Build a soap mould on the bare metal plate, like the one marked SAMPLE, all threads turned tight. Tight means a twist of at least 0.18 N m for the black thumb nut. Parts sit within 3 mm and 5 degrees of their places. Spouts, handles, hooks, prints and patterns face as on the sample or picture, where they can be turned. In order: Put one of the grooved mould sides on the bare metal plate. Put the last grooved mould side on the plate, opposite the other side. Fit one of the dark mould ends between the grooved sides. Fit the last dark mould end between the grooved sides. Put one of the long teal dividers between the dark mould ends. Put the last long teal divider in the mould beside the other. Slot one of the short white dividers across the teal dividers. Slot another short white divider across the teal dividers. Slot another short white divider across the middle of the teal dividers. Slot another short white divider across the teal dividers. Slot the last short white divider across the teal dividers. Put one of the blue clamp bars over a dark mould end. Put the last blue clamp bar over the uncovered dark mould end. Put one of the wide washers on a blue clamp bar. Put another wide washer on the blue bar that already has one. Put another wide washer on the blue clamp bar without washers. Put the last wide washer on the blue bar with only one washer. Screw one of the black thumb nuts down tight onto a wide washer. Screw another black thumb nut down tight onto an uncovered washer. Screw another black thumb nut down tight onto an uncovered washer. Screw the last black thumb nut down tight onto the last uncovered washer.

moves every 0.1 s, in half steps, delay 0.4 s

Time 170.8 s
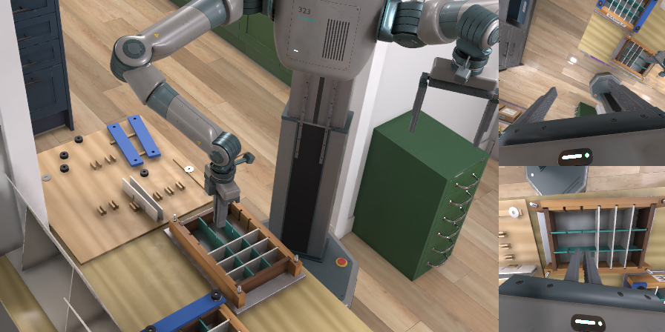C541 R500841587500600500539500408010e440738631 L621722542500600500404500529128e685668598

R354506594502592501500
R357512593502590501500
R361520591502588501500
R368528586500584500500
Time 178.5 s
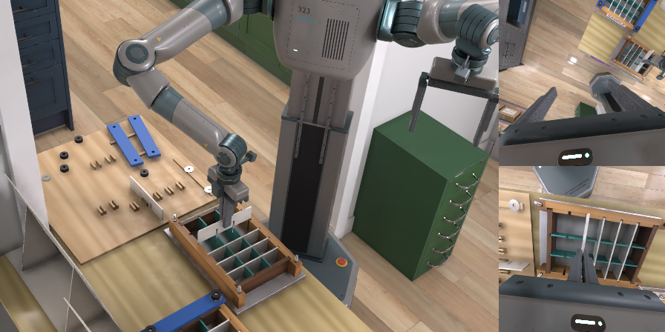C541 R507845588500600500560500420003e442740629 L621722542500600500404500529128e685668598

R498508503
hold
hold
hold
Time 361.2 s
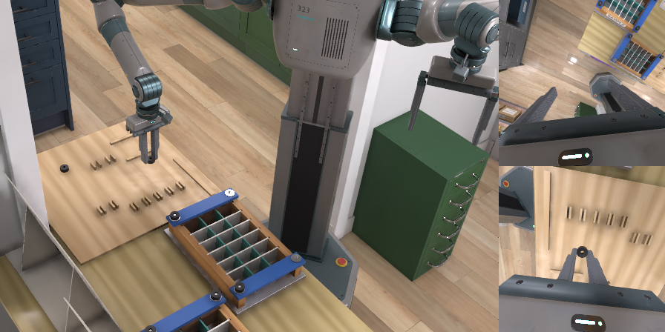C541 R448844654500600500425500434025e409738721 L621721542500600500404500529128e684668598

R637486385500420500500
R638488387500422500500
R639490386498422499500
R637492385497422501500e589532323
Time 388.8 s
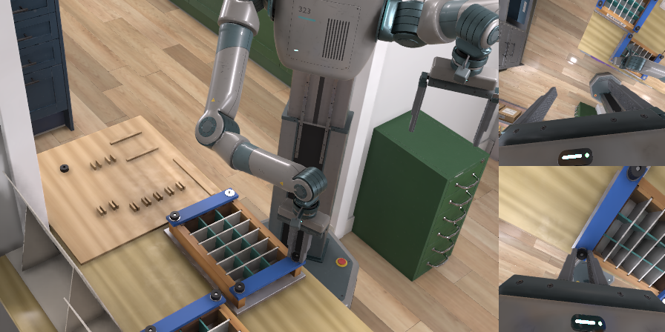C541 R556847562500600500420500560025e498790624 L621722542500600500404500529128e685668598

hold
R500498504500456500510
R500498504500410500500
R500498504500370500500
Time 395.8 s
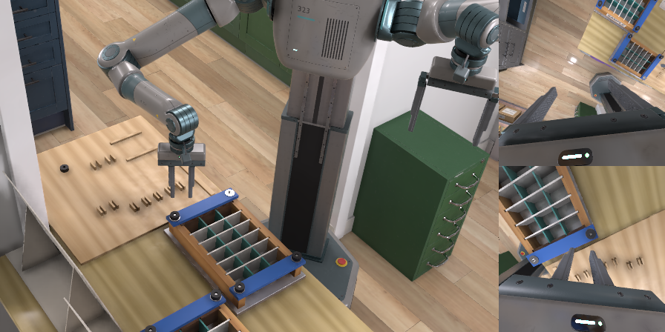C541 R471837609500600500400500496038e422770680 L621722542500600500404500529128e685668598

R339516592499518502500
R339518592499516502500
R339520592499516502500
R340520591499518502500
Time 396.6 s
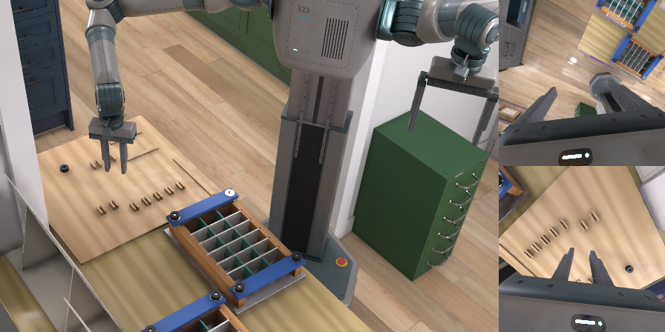C541 R420842638501600500401501514038e410744717 L621722542500600500404500529128e685668598

R380550570499514502500
R419558548
R456550528
R483532513502502501500
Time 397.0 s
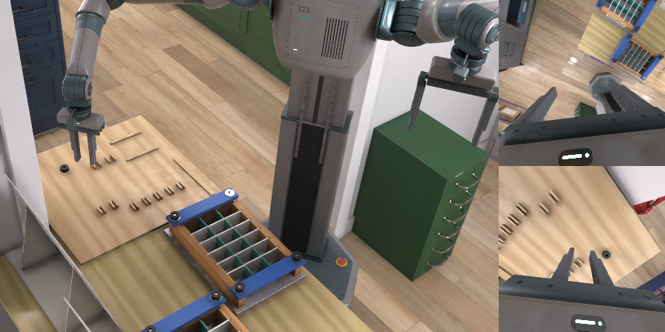C541 R397846650500600500403501523038e410737725 L621722542500600500404500529128e685668598

hold
hold
hold
hold
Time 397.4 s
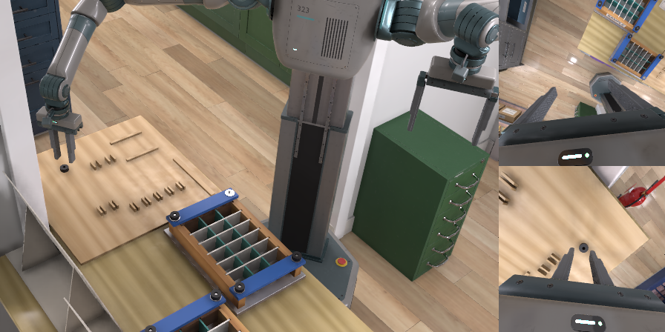C541 R378855661501600500405501530038e410740724 L620722542500600500404500529128e685668598

hold
hold
R505498499
hold
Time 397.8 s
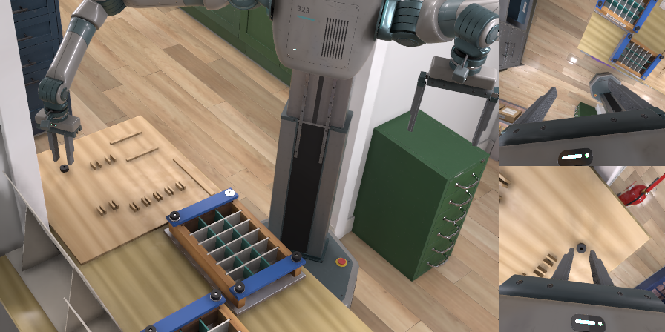C541 R377857662500600500405500530038e410741724 L621722542500600500404500529128e685668598

R507496499
R504496500
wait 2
R501506498499500502500
R502516497
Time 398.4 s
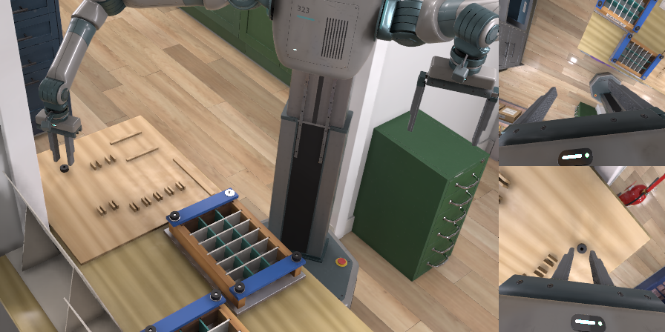C541 R378857661500600500405500530038e410741724 L621722542500600500404500529128e685668598

R502528497
R501532498
R502528501
R502522501
R503514502
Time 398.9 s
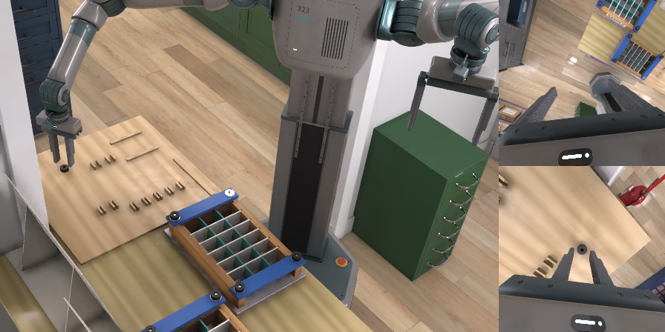C541 R378859661500600500405500530038e410742723 L621722542500600500404500529128e685668598

R502508501
hold
hold
hold
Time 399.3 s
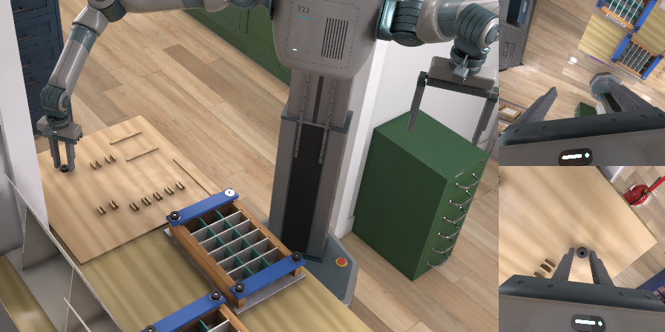C541 R378864661500600500405500530038e411746722 L621722542500600500404500529128e685668598

R502496501500500500461
hold
hold
hold
hold
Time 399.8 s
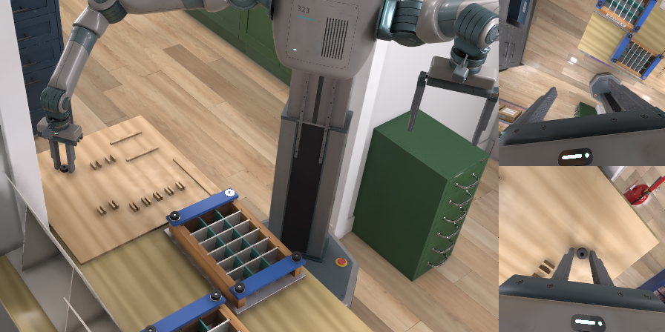C541 R378865661500600500405500530038e411747721 L621722542500600500404500529128e685668598

hold
R503480502
R503460502500498500500
R510426499500482500500
R521400496498462499500
R547388490498438499500
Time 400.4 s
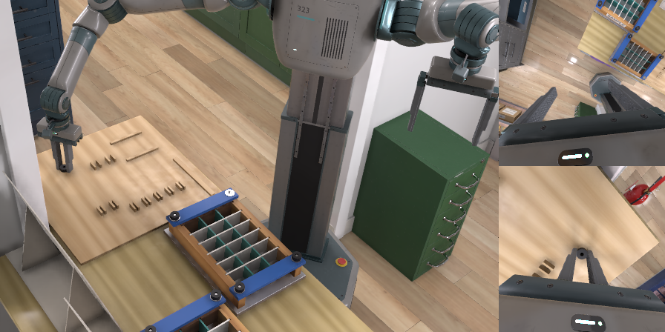C541 R377864661500600500405500530025e411747721 L621722542500600500404500529128e685668598

R577394482498422499500
R604418474500410500500
R624442469501406498500
R635464464501404498500
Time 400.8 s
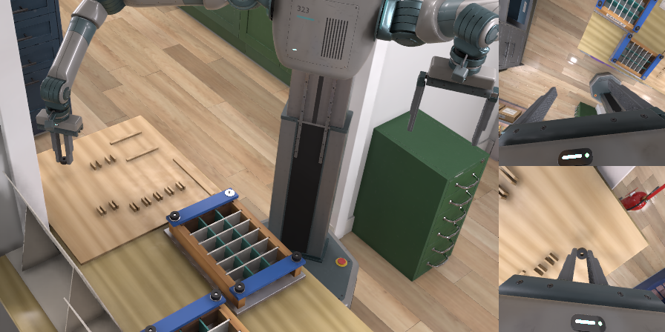C541 R379853660500600500402500519025e410740724 L620722542500600500404500529128e685668598

R638476464501406498500
R641484463500406500500
R643486464500406500500
R643488464500404500500e498540467
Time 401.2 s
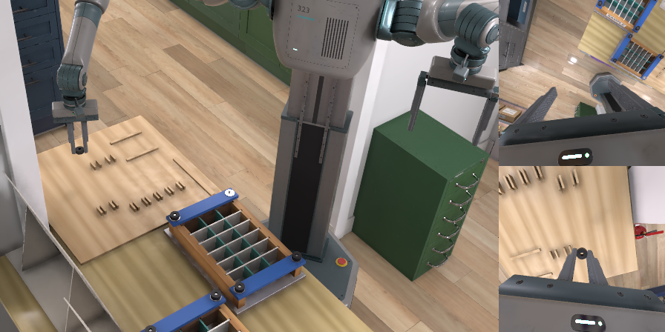C541 R395841656500600500404499471025e410731728 L621722542500600500404500529128e685668598

R644488462499404497500
R641490463499404497500
R643492464501406498500
R643494464500406500500
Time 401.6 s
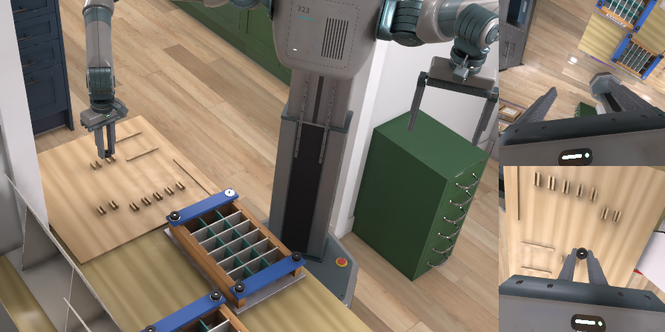C541 R417838650500600500431500427025e410733727 L621722542500600500404500529128e684668598

R643496464500406500500
R641498463500406500500
R641498463500406500500
R641500463500404500500
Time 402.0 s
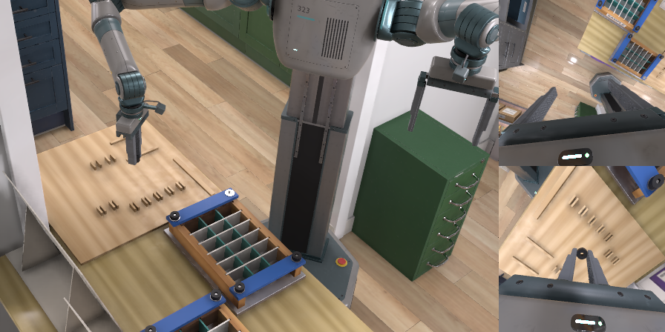C541 R436837644500600500471500404025e410741720 L621722542500600500404500529128e684668598

R643502464498404499500
R641504463499404497500
R641506463499406497500
R641508463500406500500
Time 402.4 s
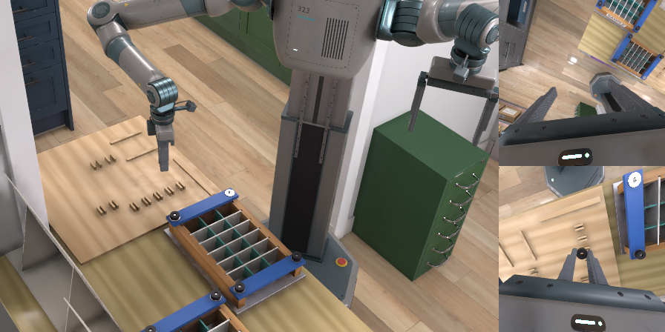C541 R461837638500600500529500404025e412754708 L621722542500600500404500529128e685668598

R640510465500406500500
R634514466500412500500
R619518469498422499500
R589522477498446499500
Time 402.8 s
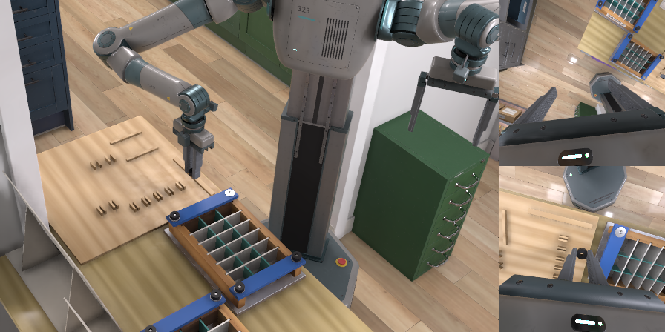C541 R484838631501600500574500432025e418767690 L621722542500600500404500529128e685668598

R557524489
R530518496
hold
R503504502500498500500
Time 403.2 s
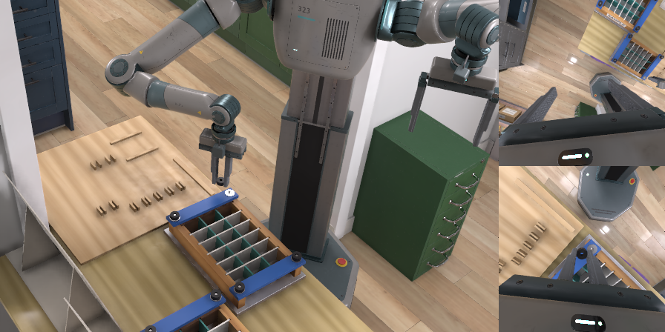C541 R504841626500600501596500473025e430777670 L621722542500600500404500529128e685668598

hold
hold
hold
hold
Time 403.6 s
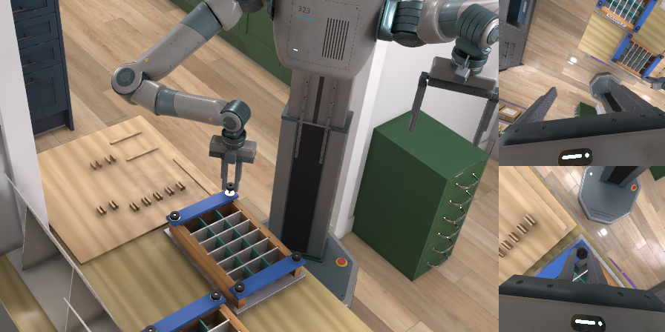C541 R510844624500600500598500482025e435781665 L621722542500600500404500529128e685668598

hold
R496498502
R495498504
hold
hold
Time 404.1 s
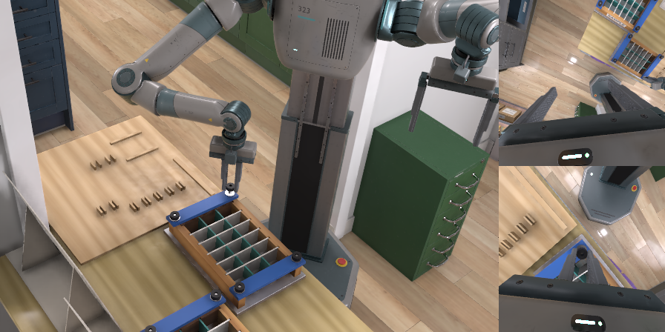C541 R510844624500600500598500482025e435781664 L621722542500600500404500529128e685668598

hold
hold
R502502501499500497500
hold
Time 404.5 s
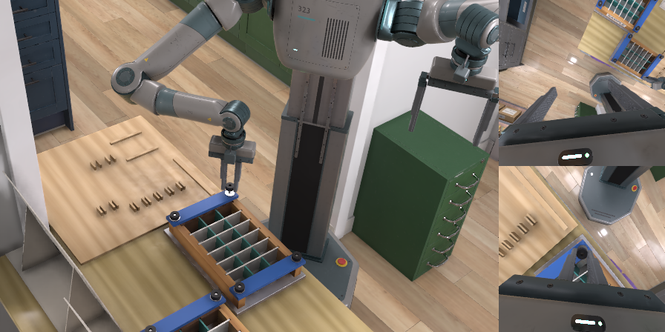C541 R509844624500600500598500482025e435781665 L621722542500600500404500529128e685668598

R502506501
R501506503500500500500
R501508503501500503500
R501510503
R499510502
R499512502
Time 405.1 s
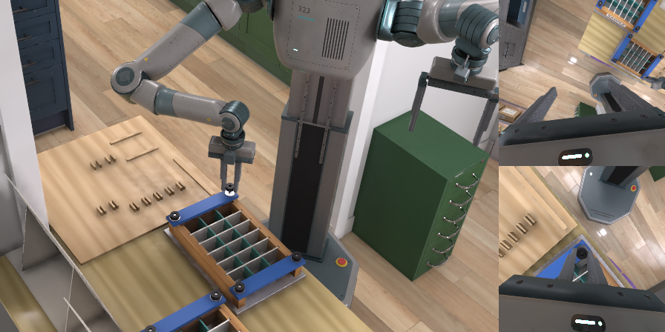C541 R509844624501600500598499482025e434781665 L621722542500600500404500529128e685668598

hold
hold
hold
hold
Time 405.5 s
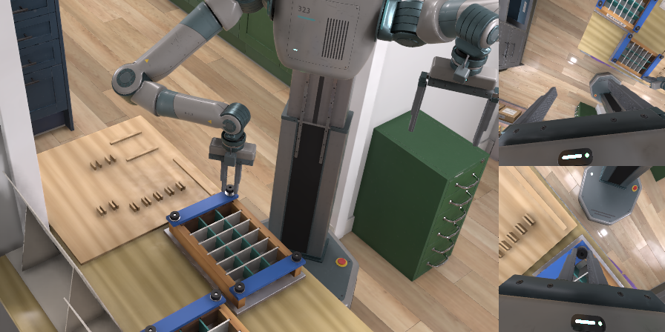C541 R509846624500600501598500482025e435781665 L621722542500600500404500529128e685668598

R498500503500548500504
R498498503500594500500
R497498505500634500500
R497498505500648500500
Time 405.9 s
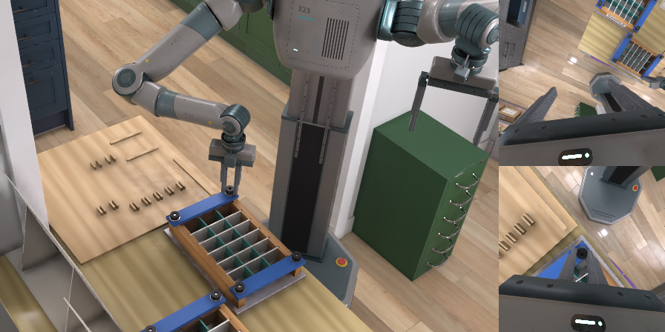C541 R509847624500600501598500482025e435782665 L621722542500600500404500529128e685668598

R497498505500654500500
R499498506500654500500
R499498506500656500500
R499498506500654500500e547562543
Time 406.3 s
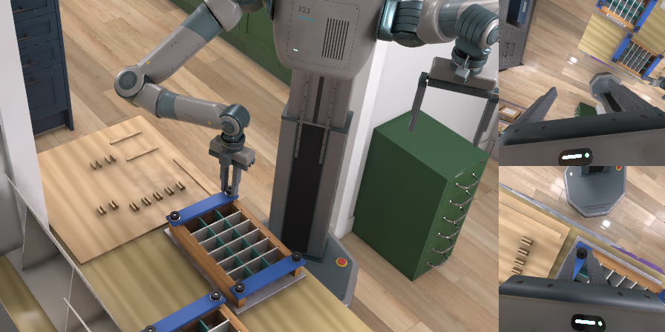C541 R509847625500600501585500447025e436785668 L621722542500600500404500529128e685668598

R501498507500654500500
R501498507500654500500
R501498505500656500500
R501498505500656500500
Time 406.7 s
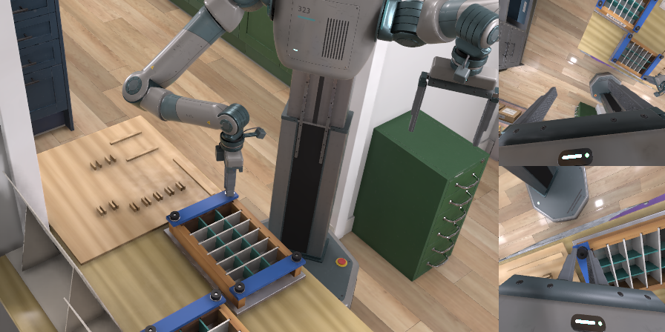C541 R509847625501600500506500400025e441794674 L621722542500600500404500529128e685668598

R503498506500656500500e553544524
R504498505500654500500e531524511
R504498505500654500500e511506497
R502498504500654500500e504500493
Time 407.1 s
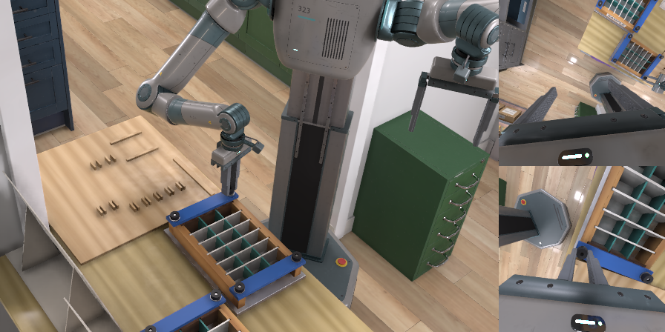C541 R509847626500600500429500429025e449804682 L621722542500600500404500529128e685668598

R503498502500654500500e500498491
R503498502500646500500e500498491
R502498504500608500500e500498491
R501498503500562500500
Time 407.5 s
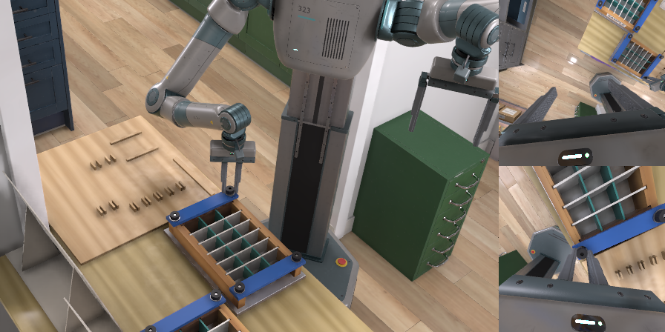C541 R509847626500600499400500506025e456810685 L621722542500600500404500529128e685668598

hold
hold
hold
hold
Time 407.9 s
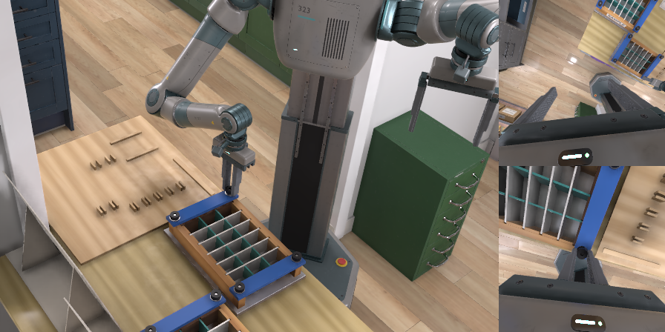C541 R510847626499600499430500571025e456809684 L621722542500600500404500529128e685668598

R500498504500452500510
R499498506500402500500
R497498505500360500500
R495498501500344500500
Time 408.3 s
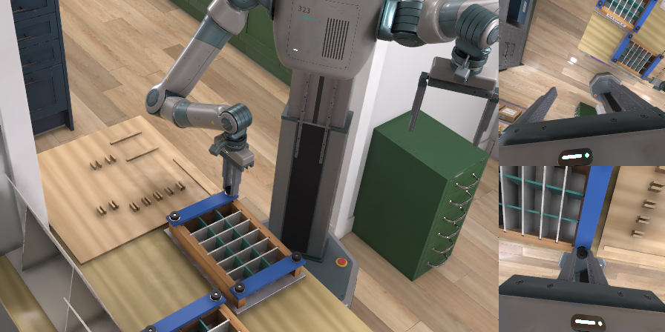C541 R510847626499600499435500576025e456809684 L621722542500600500404500529128e685668598

R496500500503340499500
R497498498503338499500
R499498497501338498500
R500498500500338500500
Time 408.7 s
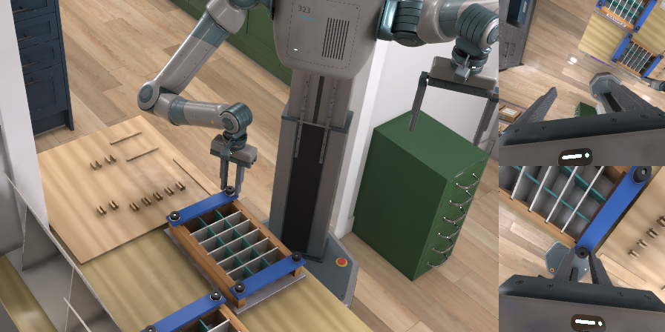C541 R510847626499600499406500534035e450805681 L621722542500600500404500529128e685668598

R501498503500338500500
R500498504500338500500
R499498502501338498500
R499498502501338498500
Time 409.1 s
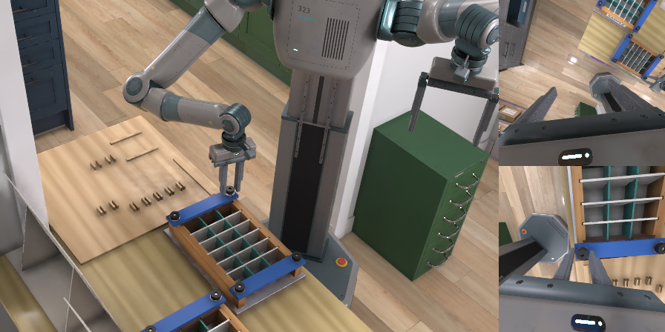C541 R509847625500600500414500449035e441794674 L621722542500600500404500529128e685668598

R499498502501338498500
R499498502500336500500
R501498503500336500500
R501498503500336500500
